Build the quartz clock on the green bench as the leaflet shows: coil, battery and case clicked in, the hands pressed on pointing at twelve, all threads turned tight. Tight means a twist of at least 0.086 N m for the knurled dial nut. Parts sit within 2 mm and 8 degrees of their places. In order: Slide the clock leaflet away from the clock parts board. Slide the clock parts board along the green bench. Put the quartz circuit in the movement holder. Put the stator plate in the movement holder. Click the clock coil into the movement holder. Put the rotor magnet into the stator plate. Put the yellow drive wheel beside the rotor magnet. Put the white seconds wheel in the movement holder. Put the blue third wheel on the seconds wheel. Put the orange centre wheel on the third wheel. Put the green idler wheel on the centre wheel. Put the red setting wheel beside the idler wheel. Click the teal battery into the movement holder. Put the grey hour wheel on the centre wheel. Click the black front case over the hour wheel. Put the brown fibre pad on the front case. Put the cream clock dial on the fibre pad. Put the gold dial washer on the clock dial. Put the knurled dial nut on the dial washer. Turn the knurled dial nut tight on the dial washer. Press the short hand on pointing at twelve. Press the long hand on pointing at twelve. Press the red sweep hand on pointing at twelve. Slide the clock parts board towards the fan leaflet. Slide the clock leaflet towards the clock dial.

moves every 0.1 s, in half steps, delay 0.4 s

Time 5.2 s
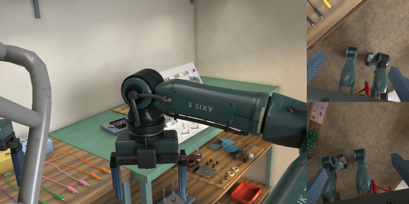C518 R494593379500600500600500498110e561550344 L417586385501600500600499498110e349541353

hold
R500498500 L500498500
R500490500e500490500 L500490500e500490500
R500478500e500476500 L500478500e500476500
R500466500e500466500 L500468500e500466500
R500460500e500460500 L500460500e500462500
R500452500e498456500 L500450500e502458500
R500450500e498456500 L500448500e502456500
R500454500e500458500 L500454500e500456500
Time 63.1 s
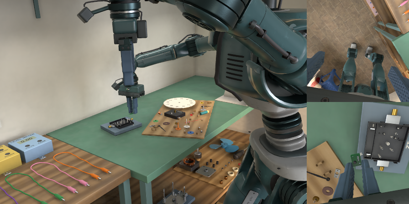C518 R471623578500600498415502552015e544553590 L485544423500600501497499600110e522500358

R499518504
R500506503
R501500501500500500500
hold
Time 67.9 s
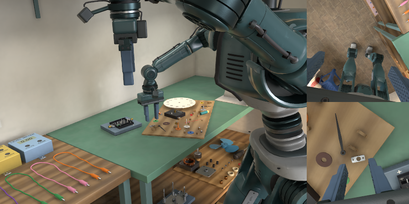C518 R492633580500600499412500452037e558544595 L485544423500600501497499600110e522500358

R501520499
R500514500
R500508500
R500504500
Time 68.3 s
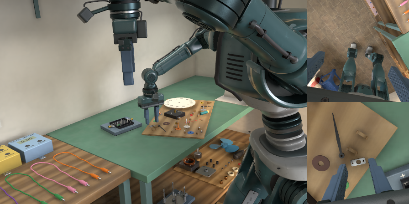C518 R492637580499600498412499453037e557546594 L485544423500600501497499600110e522500358

R500502500500500500497
hold
R499502499499500501497
hold
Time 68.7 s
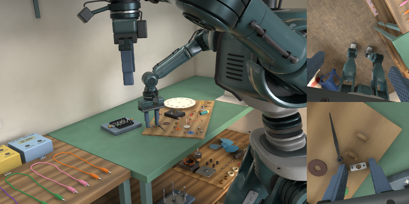C518 R492641580499600498412499453037e556547594 L485544423500600501497499600110e522500358

R499502499500500500497
hold
R499502499500500500497
hold
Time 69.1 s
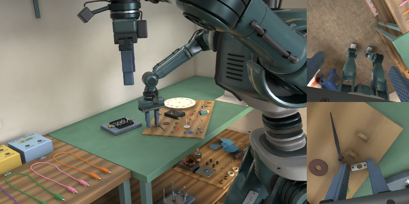C518 R492641580499600499412499453032e556547594 L486544423500600501497499600110e522500358

R499502499499500501497
hold
hold
hold
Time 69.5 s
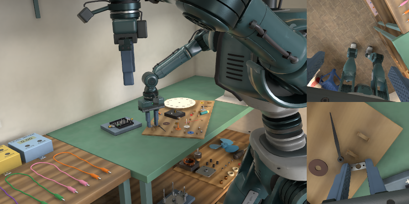C518 R492641580500600499412499453027e556547594 L485544423500600501497499600110e522500358

R499500499
R499498499
R497498500
R499498504
R499500507
R499500510
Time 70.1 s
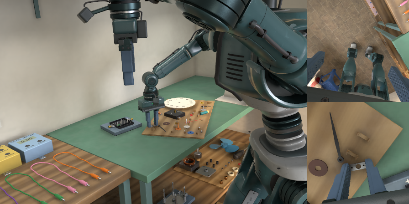C518 R492641580499600499412499453027e556547594 L485544423500600501497499600110e522500358

R499500510
R501500511
R500500508
hold
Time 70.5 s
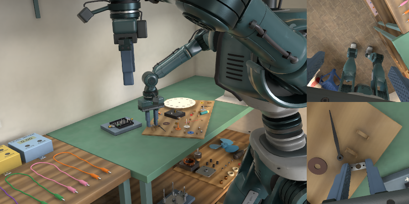C518 R492640581499600498412498453027e556547594 L485544423500600501497499600110e522500358

hold
R501502501
R501504501
hold
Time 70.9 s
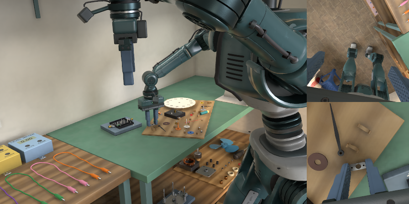C518 R492640582499600498412498453027e556547594 L485544423500600501497499600110e522500358

hold
R500502500500500500506
hold
hold
hold
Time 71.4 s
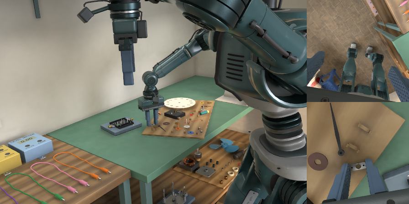C518 R492641583499600498412498453027e556547594 L485544423500600501497499600110e522500358

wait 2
R500490500
R500478500500504500497
R499476501500526500500
R500486500500550500500
R500492500499564499497
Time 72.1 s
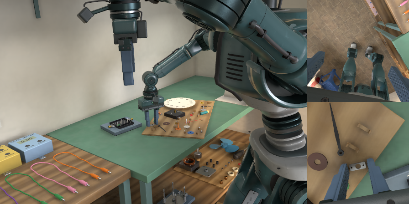C518 R492641583499600498412498453032e556547594 L485544423500600501497499600110e522500358

R500494500499568499500
R500494500500570500497
R500494500500570500500
R500496500500570500500
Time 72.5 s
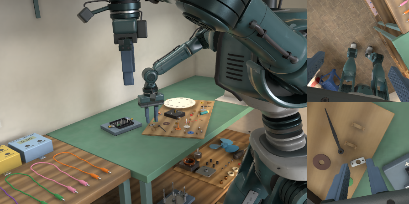C518 R492637583499600499404499471029e557545595 L485544423500600501497499600110e522500358

R501496501500570500500
R501496501499570499500
R501496501499570499500
R504498501500570500500
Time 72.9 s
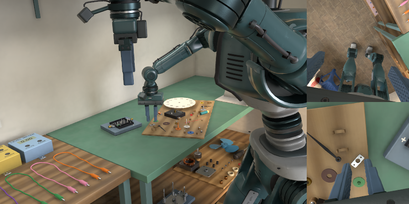C518 R492635583499600499403499523023e558544595 L485544423500600501497499600110e522500358

R506500503500566500500
R501500501500542500500
hold
hold
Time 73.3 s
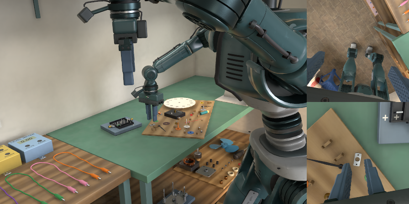C518 R492634583499600498428501569023e558544595 L485544423500600501497499600110e522500358

hold
R501516499499500499497
R501530499
R501530499501498499500
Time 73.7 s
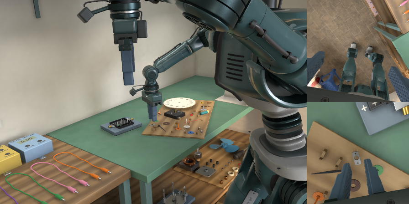C518 R493634583499600499453501588023e559543595 L485544423500600501497499600110e522500358

R503522500
R500514500500500500500
R499506501
hold
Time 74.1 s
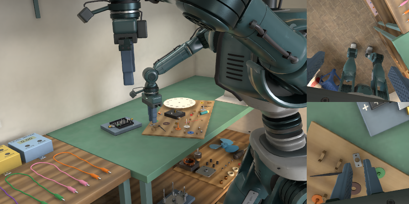C518 R493638583500600498453502588020e558545595 L485544423500600501497499600110e522500358

hold
R500504500500500500497
hold
hold
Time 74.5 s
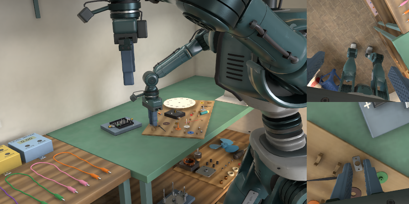C518 R493641583500600499453501588020e557547594 L486544423500600501497499600110e522500358

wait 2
R500504500500500500497
hold
R500502497500500500497
hold
R501504499499500499497
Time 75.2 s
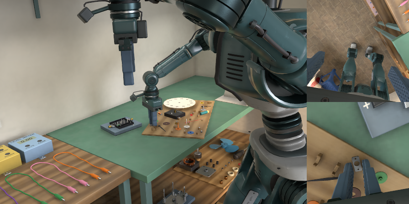C518 R493641583500600499453501588014e557547594 L485544423500600501497499600110e522500358

hold
hold
R501504499500498500507
hold
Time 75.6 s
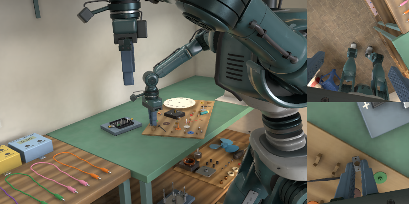C518 R493641583500600499453501588012e557547594 L485544423500600501497499600110e522500358

hold
hold
hold
R501486499500502500500
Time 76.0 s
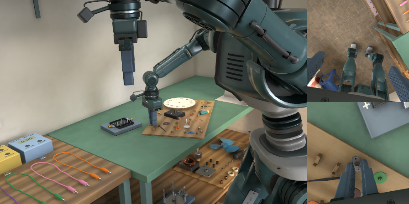C518 R493641583500600499453501588012e557547594 L485544423500600501497499600110e522500358

R500470497500508500500
R494456500500536500500
R492452500499564499500
R483454501499576499500
R472460498500578500500
R460472499500578500500
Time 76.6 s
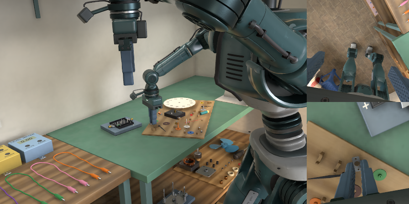C518 R493639583500600499454501589012e558545595 L485544423500600501497499600110e522500358

R453482501500578500500e470518494
R450492501500578500500
R448496501500578500500
R450500501500578500500
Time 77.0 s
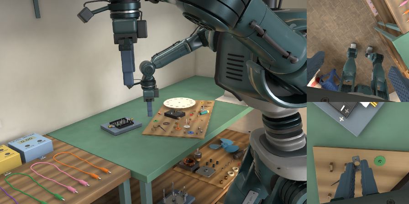C518 R489628583500600499506501600012e558543595 L485544423500600501497499600110e522500358

R450500501500578500500
R450500498500576500500
R449500499500578500500
R449500499500578500500
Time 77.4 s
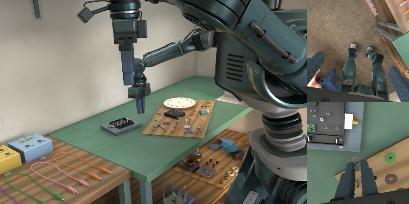C518 R480625583500600498555501584012e550549593 L485544423500600501497499600110e522500358

R448500501501578501500
R449502499503578500500
R450504501501578499500
R450508501500578500500
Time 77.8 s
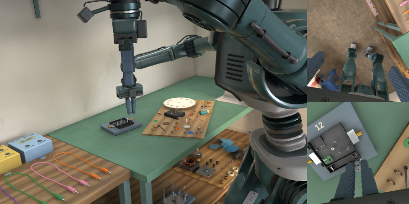C518 R469625583500600498592501539012e541555589 L485544423500600501497499600110e522500358

R453514501500578500500
R465528500501574501500e460512469
R476538500501564501500e472512474
R489538501501540501500
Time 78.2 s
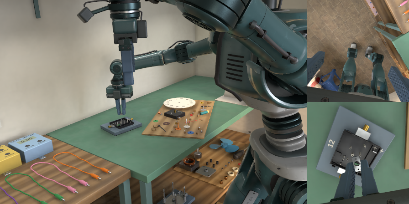C518 R456626583500600498596500474012e531560582 L485544423500600501497499600110e522500358

R497532500
R500518500
hold
hold
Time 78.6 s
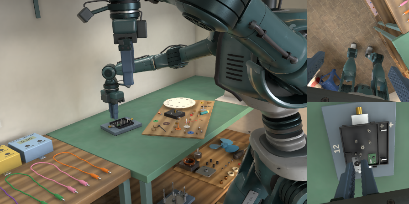C518 R449631583500600498568499427012e522563575 L485544423500600501497499600110e522500358

hold
R501502501
R501502501500500497500
R501502501
hold
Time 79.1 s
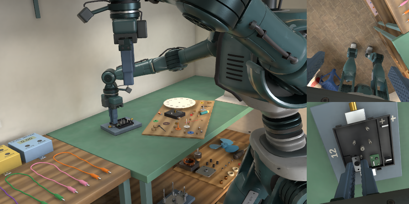C518 R448636583499600499564500423012e521565574 L485544423500600501497499600110e522500358

R499502499
R499502499
hold
hold
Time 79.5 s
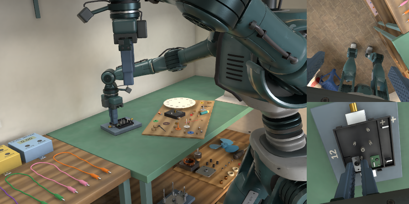C518 R448636583500600498564499423012e521565573 L485544423500600501497499600110e522500358

hold
hold
R500502500
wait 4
R500502500500500500510
R500502500500500500504
hold
hold
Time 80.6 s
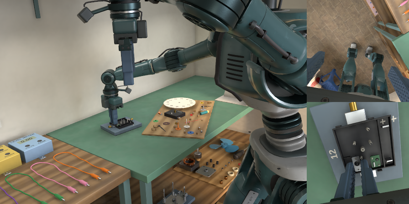C518 R448636583500600499564499423012e521565573 L485544423500600501497499600110e522500358

hold
hold
hold
R500488500
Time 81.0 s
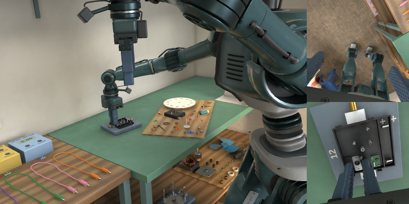C518 R448636583500600499564499423016e521565573 L486544423500600501497499600110e522500358

R501472501500498500503
R506454503500488500500
R517446508500476500500
R541454524499462501500
R568472538499450501500
R587486547500442500500
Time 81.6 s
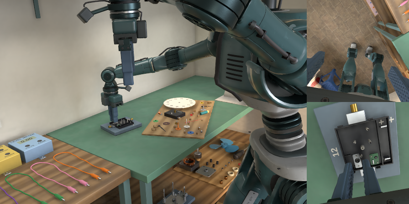C518 R448633583500600499565499424019e521564574 L485544423500600501497499600110e522500358

R596496552499438499500
R600500553499436499500
R600500553500436500500
R599500555500436500500
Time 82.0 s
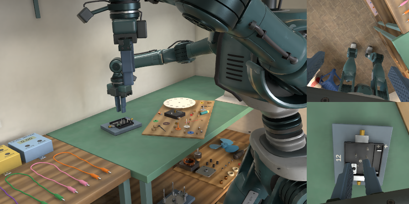C518 R459624589499600499586500448019e532559583 L485544423500600501497499600110e522500358

R597500554499438499500
R589504548499442499500
R577508540500450500500
R558520531500458500500
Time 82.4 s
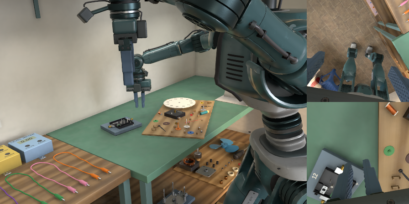C518 R481624601499600499600501494019e551549593 L485544423500600501497499600110e522500358

R539532522500466500500
R520534510500478500500
R507526504500490500500
R501514501
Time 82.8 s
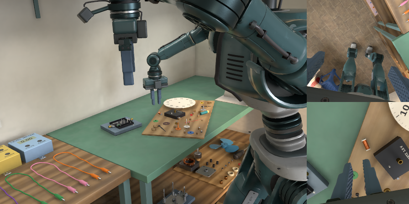C518 R499625611499600499594501534019e563536596 L485544423500600501497499600110e522500358

R500504500500498500500
hold
hold
R500514500
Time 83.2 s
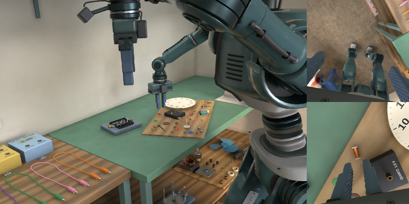C518 R503632613499600499588501547019e564535596 L485544423500600501497499600110e522500358

R500528500500498500500
R500530500500496497500
R499524501
R499518499500498500500
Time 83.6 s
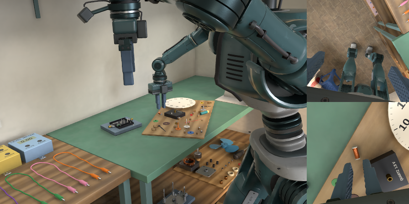C518 R503632613499600499588502548019e564536596 L485544423500600501497499600110e522500358

R500514500
R500508500
R500506500
hold
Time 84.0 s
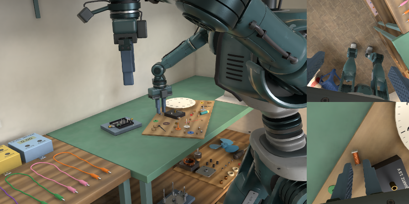C518 R503638613500600498587501549019e562540595 L485544423500600501497499600110e522500358

R500500500500500500496
hold
R500500500500500500496
R500500500
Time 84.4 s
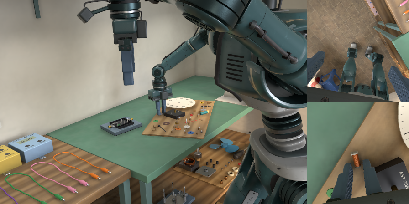C518 R503640613500600498587501550019e561541595 L485544423500600501497499600110e522500358

R500500500500500500497
hold
hold
hold
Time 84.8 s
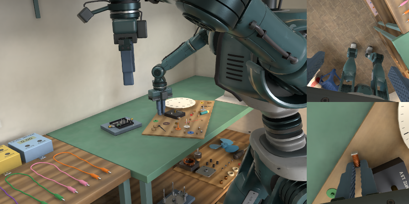C518 R503640613500600498587501550011e561541595 L485544423500600501497499600110e522500358

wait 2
R500484500
R500466500500498500500
R494448497500482500500
R483438492500462500500
R455446481500444500500
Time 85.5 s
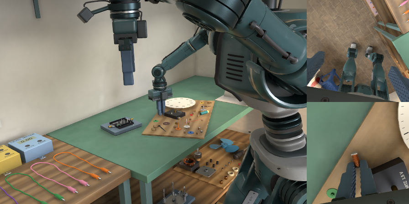C518 R503640613500600498587501550010e561541595 L485544423500600501497499600110e522500358

R429462468500432500500
R412482460500426500500
R406494458500424500500e436558487
R406500458500424500500e427560479
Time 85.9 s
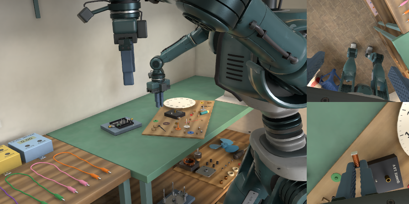C518 R500628612500600499575501566010e564536596 L485544423500600501497499600110e522500358

R403498458500424500500e424556471
R409504457500424500500e418548466
R405502456501424501500e416534459
R409506457501426501500
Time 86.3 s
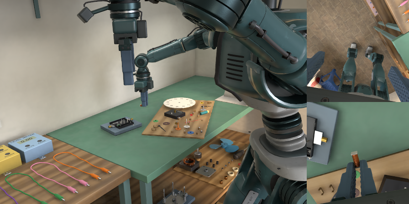C518 R484624604500600499536501593010e555546594 L485544423500600501497499600110e522500358

R416514461500430500500
R441532473500442500500
R467546486501456501500
R487544496501476501500
